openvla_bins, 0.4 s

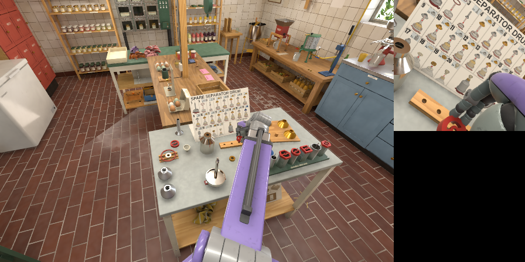R 235 34 940, 0 74 67, -15 -66 73, 30, tips 14 22 122, 24 67 123, 6 67 122, -8 28 65, -17 31 57. Base. Camera 833, 0 -74 -67

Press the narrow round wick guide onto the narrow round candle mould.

198 149 105 128 133 130 41 128 128 128 128 128 128 128 128 128 128 128 128 128 128 128 128 128 128
